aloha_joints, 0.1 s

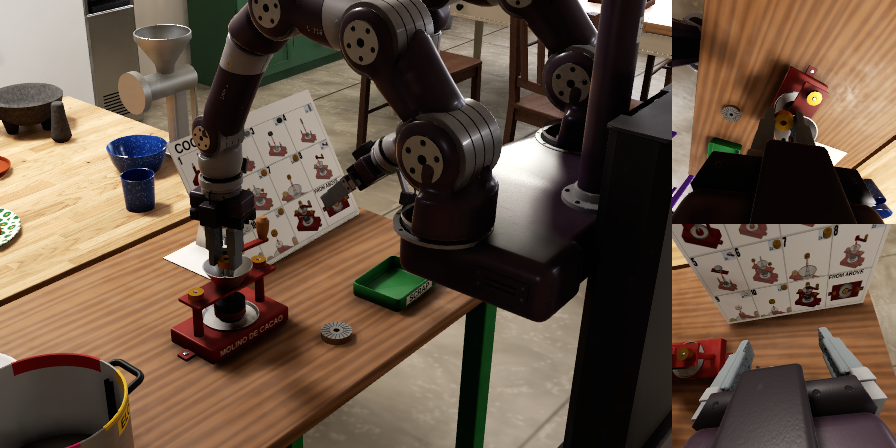R joints -3 39 43 100 0 -47 0, 508 -163 1040, 71 4 -70, 5 -100 -1, 94. L joints -1 39 33 80 0 27 105, 481 183 1048, 0 0 -100, 97 25 0, 26. Torso joints 935. Base. Camera -499 1088 1786, 57 -69 -45, -77 -64 0
[-0.012, 0.687, 0.575, 1.399, 0.008, 0.476, 1.829, 0.28, -0.060, 0.677, 0.755, 1.741, 0.005, -0.824, 0.008, 1.00, 0.935, 0.000, 0.000, 0.000]

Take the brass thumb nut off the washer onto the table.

[0.058, 0.708, 0.644, 1.439, -0.012, 0.354, 1.287, 0.16, -0.060, 0.677, 0.755, 1.741, 0.006, -0.824, 0.008, 1.00, 0.935, 0.000, 0.000, 0.000]
